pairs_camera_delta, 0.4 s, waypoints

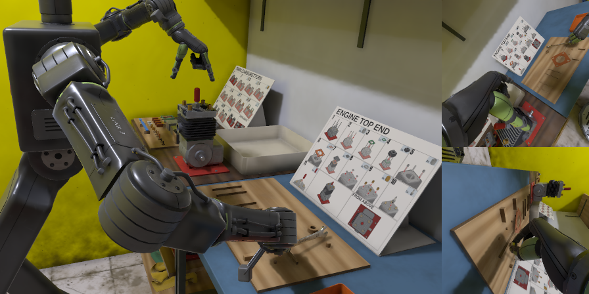R 145 231 873, 57 55 61, -55 -31 78, 0, tips 14 42 124, 16 53 125, 6 44 67, -9 40 59, -21 39 53. L -83 -212 1134, -5 93 36, -99 -9 9, 72, tips 15 12 123, 15 -105 124, 6 -44 75, -10 -40 66, -21 -39 60. Base. Camera 559, 4 -94 -35

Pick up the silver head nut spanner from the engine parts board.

R: position x=+1 y=-35 z=-13 rotation rx=+0.1 ry=+0.0 rz=-0.1 grip=+1 thumb thumb_x=+5 thumb_y=+22 thumb_z=-10 index index_x=+3 index_y=-19 index_z=-9 middle middle_x=+0 middle_y=+1 middle_z=-4 ring ring_x=-1 ring_y=+1 ring_z=-2 little little_x=+0 little_y=+1 little_z=-1 | L: position x=+0 y=+0 z=+0 rotation rx=-0.1 ry=+0.0 rz=+0.0 grip=-1 thumb thumb_x=+0 thumb_y=+0 thumb_z=+0 index index_x=+0 index_y=+0 index_z=+0 middle middle_x=+1 middle_y=+0 middle_z=+0 little little_x=+0 little_y=+0 little_z=+1 | base forward=+0 left=+0 turn_left=+0.0
